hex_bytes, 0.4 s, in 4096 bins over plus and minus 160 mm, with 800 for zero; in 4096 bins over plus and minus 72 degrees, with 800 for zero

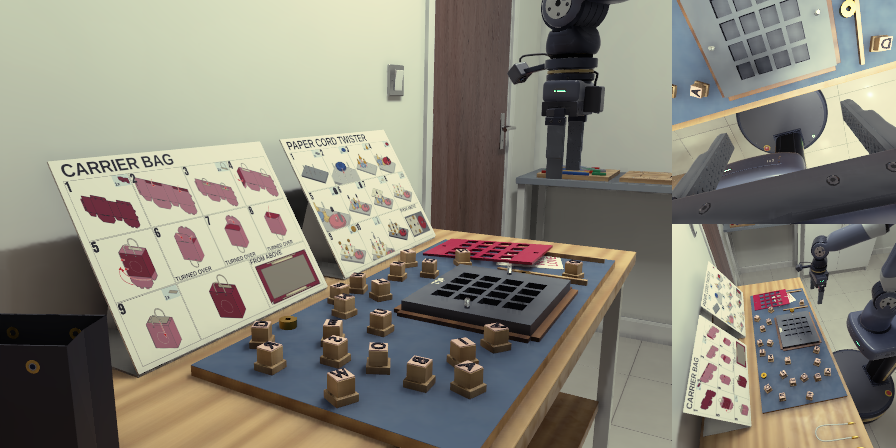R 333 97 860, 0 100 0, 55 0 84, 110. Base. Camera 337, 0 20 98, 100 1 0

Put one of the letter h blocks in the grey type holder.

8577E57FE7FF8007F25D17F98027FF
